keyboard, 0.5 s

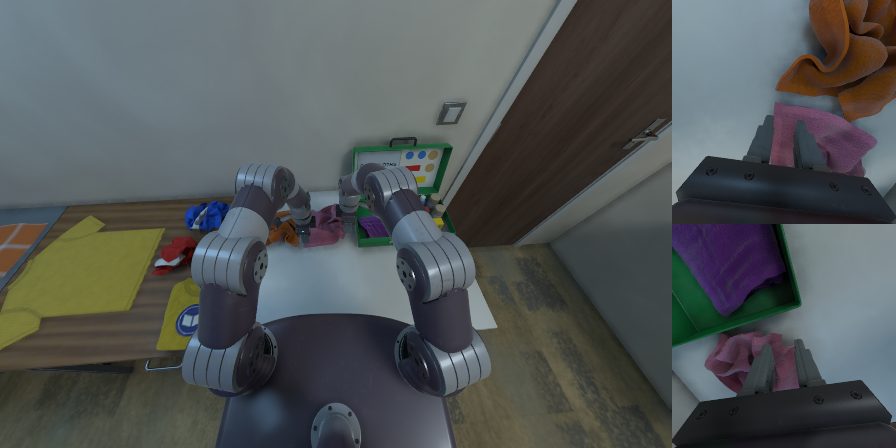R 46 727 506, 0 100 0, -4 0 -100, 30. L -121 767 485, 0 100 0, -7 0 100, 29. Base. Head 0 54. Camera 834, 0 81 58, 100 0 0

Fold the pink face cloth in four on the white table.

L> d1 f38 w1 q1
